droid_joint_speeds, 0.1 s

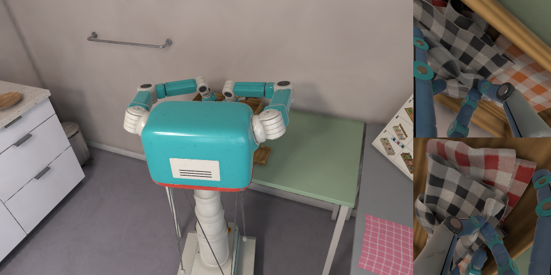R joints 81 30 -79 90 59 -75 -69, 546 -61 72, 42 2 -91, -78 52 -35, 0, tips 0 -5 122, 75 0 122, 0 5 121, -76 0 122. L joints 76 31 -71 83 64 -67 45, 572 49 75, 37 -20 -91, -83 37 -42, 0, tips 0 1 123, 83 0 119, 0 -7 125, -75 0 122. Torso joints 419. Base. Camera -952 -270 1095, 76 19 -62, 18 -98 -9

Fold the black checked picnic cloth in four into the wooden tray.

[-0.04, 0.00, 0.01, -0.02, 0.05, 0.03, -0.04, 1.00, 0.000, 0.000, 0.000, 0.000, 0.000, 0.000, 0.000, 0.000, 0.000, 0.000, 0.000, 0.000, 0.03, -0.05, 0.00, -0.11, 0.12, -0.09, -0.10, 1.00, 0.000, 0.000, 0.000, 0.000, 0.000, 0.000, 0.000, 0.000, 0.000, 0.000, 0.000, 0.000, 0.000, 0.000, 0.000, 0.00]
